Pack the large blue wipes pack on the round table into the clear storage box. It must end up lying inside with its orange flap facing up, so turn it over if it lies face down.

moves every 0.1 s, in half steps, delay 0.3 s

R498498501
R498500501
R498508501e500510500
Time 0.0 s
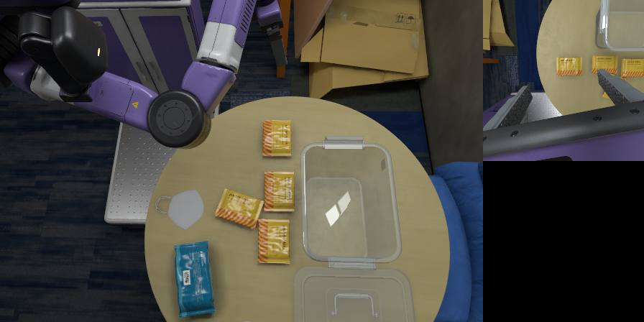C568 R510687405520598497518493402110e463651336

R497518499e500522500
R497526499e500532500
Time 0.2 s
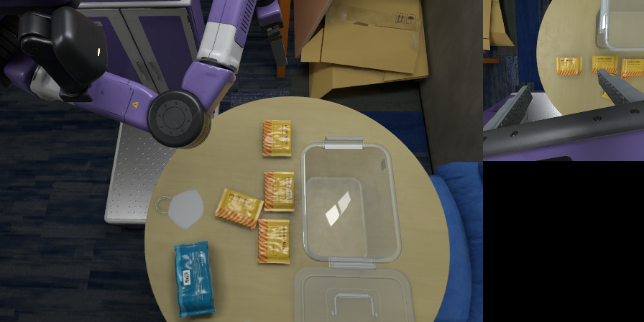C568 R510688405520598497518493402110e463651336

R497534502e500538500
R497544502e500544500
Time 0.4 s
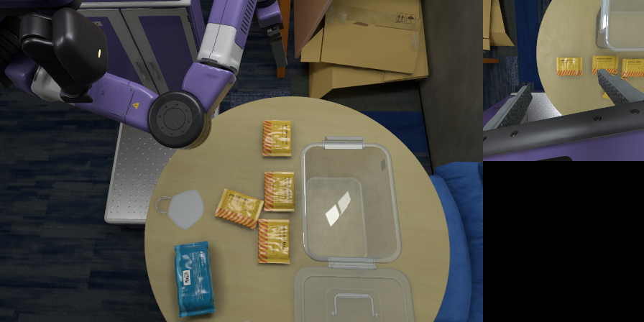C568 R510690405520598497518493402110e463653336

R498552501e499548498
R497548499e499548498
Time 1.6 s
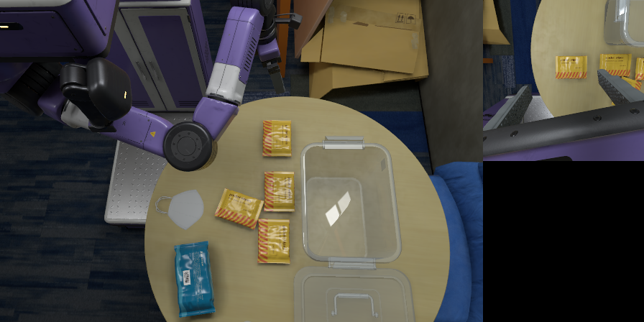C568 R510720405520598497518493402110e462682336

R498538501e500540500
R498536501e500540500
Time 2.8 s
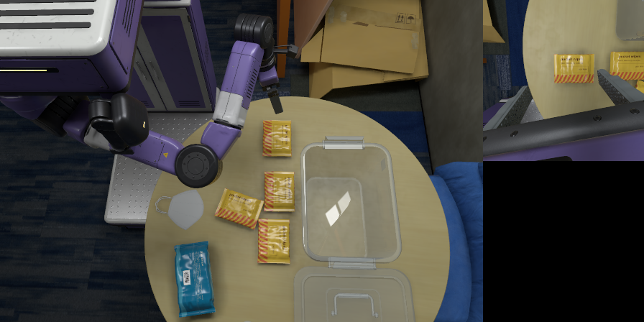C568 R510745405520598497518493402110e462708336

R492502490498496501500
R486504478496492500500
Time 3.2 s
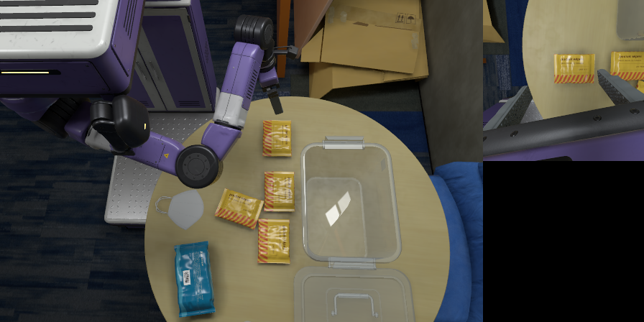C568 R510745405520598496519492402110e462708335

R457518423484474504500e468490435
R451518413482470508500e463504438
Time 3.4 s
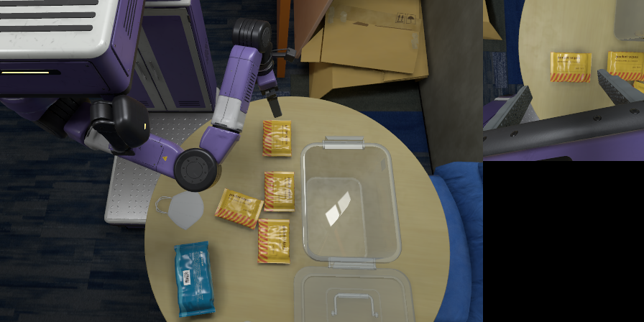C568 R508746401520598494524489403110e461709332

R450518411482470508500e458504437
R450522411482470508500e454500434
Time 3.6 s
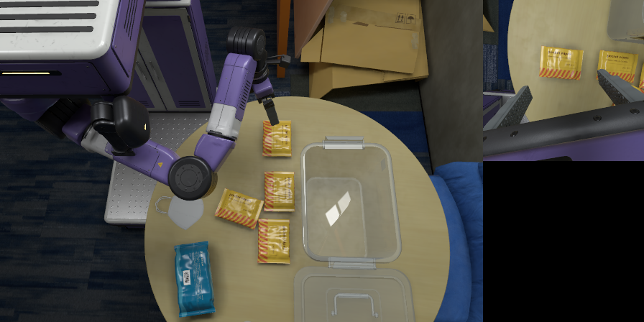C568 R503748392519598490533484407110e457707325

R450520411482470508500e450488434
R450518411481470511500e447474433
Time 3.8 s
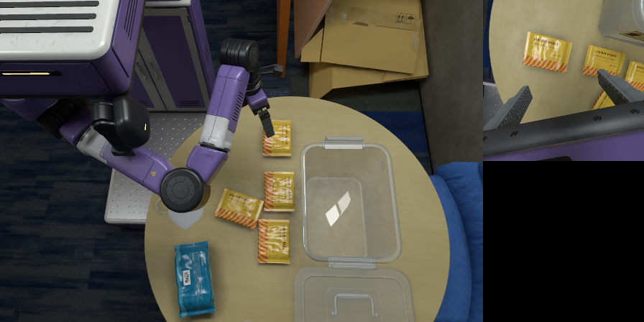C568 R498751383518597486544479413110e452708318

R450518411481470511500e444460437
R450520411482470512500
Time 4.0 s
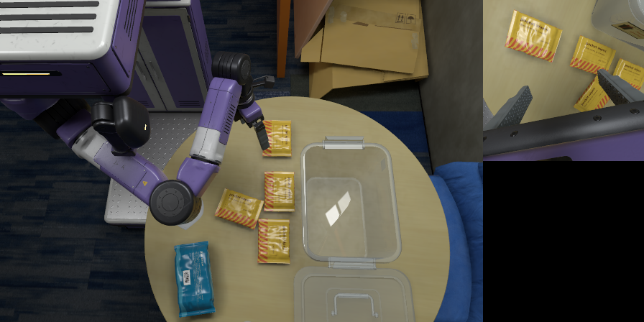C568 R494753375518597482552476418110e450708314

R450518411484470511500e434410443
R450520411484470511500e430376452
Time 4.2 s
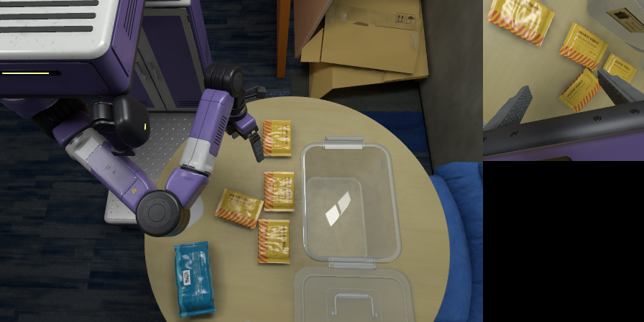C568 R489755365516596477562472427110e444705307

R449518409482472512500e433402462
R449520412484472516500e435456465
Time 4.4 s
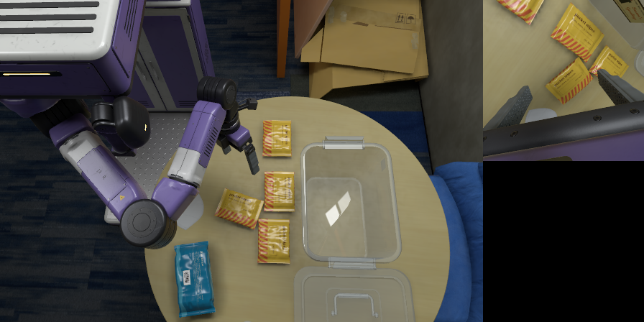C568 R482758353515595472574470439110e433695297

R452514410484472516500
R450520411484472516500
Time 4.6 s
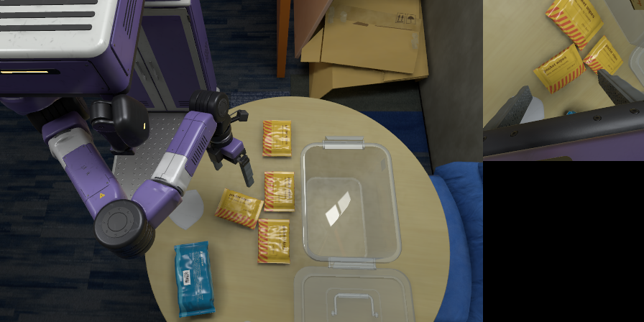C568 R477761343514593467581470450110e426684292

R450518411484472516500
R450518411484472516500
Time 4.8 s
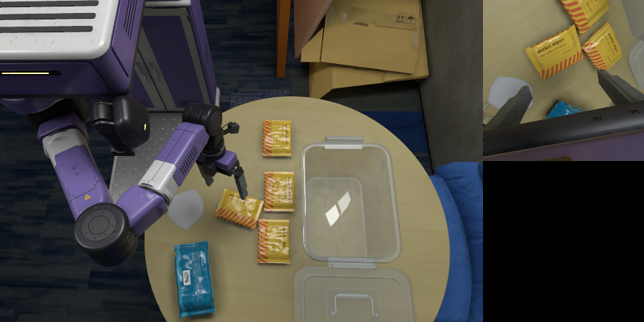C568 R471763333512592463588472461110e418681288

R452518410484472516500e430490477
R452518410485472518500e429500480
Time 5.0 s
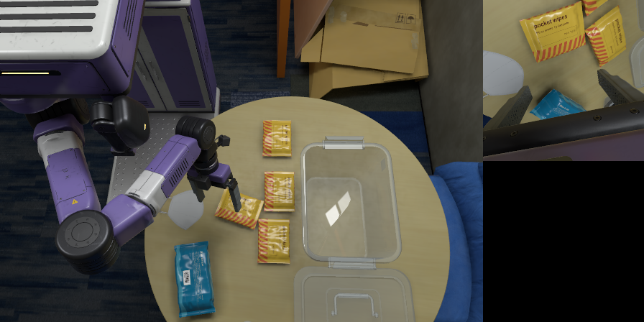C568 R466765323511590458593476473110e411680285

R451520413483474519500e432496481
R452518414483474519500
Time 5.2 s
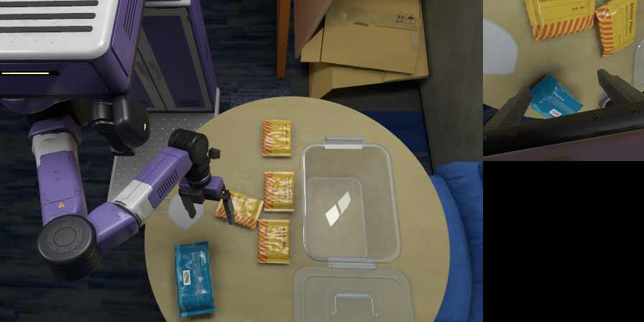C568 R461767313511588454597480484110e403678283

R456514421486476517500
R461512435488480516500
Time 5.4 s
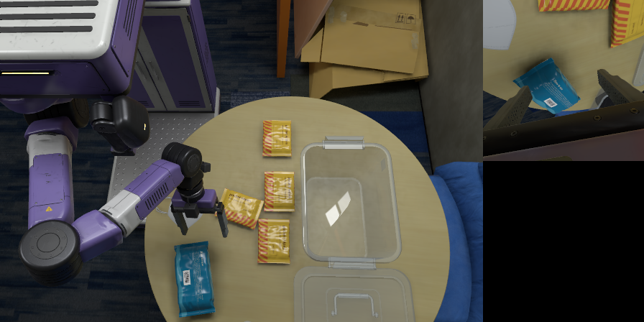C568 R456770304509586450599487495110e395678281

R470508455491486512500
R482504471495492507500
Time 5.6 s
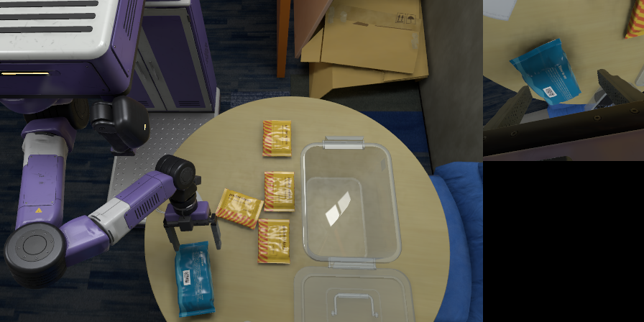C568 R452771297509584447600492503110e392677280

R490500487
hold
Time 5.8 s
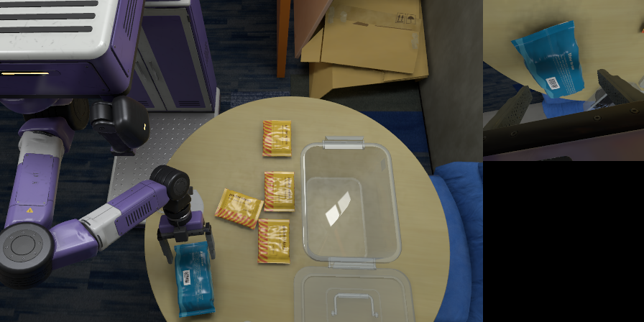C568 R448773289508582444599499512110e386675280

hold
hold
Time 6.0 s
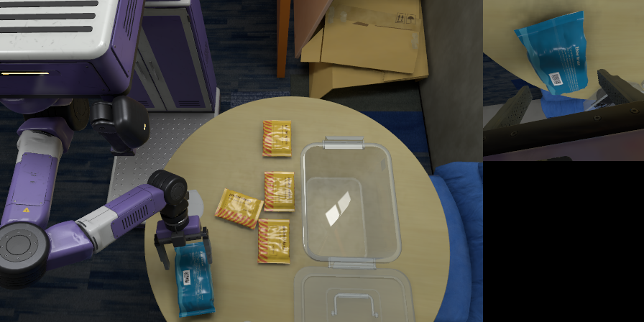C568 R446773287507582444599500513110e384674280

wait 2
R499496503
hold
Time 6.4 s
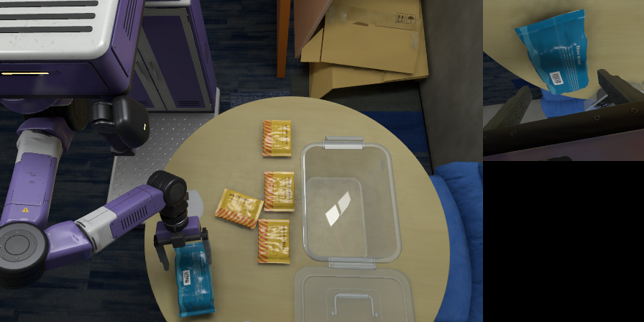C568 R446773287507582443599500513110e384674280

hold
hold
R499500498
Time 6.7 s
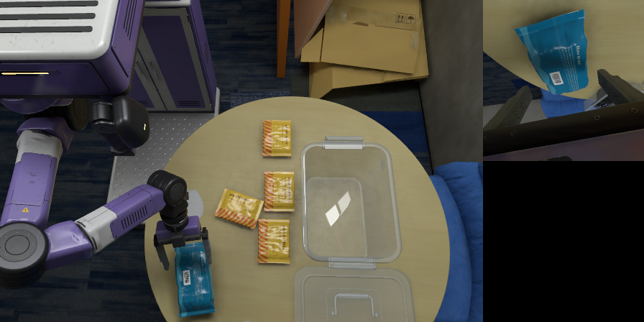C568 R446773288507582443599500513110e384674280

R500504496
R501510493
R500518488
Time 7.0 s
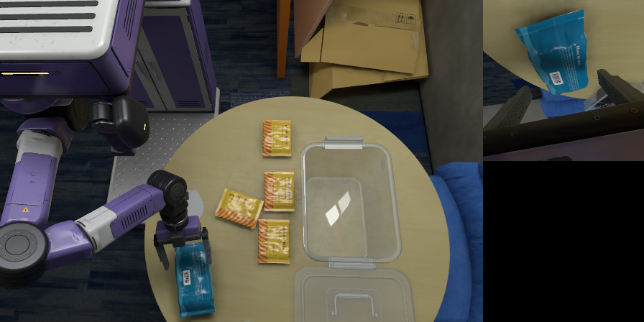C568 R446773287507582443599500513110e384674280

R500526488
R500532491
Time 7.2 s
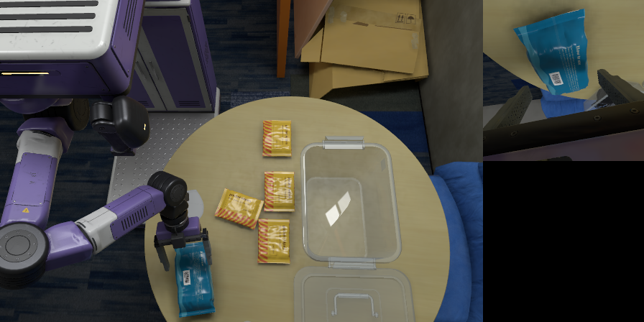C568 R447775287507582444599500513110e384675280

R500536496
R499540498
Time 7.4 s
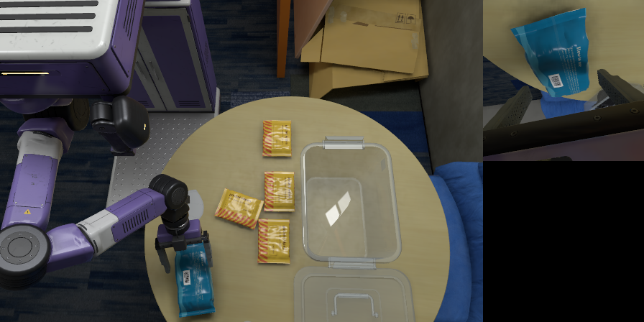C568 R447778285507582443599500513110e384677279

R500542500
R501542502
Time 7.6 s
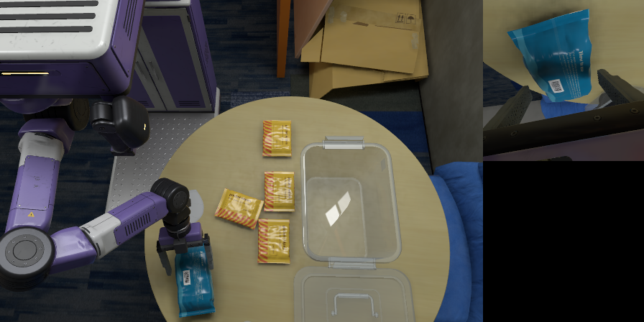C568 R447782284507582443599500513110e385681278

R498538501
R498532501
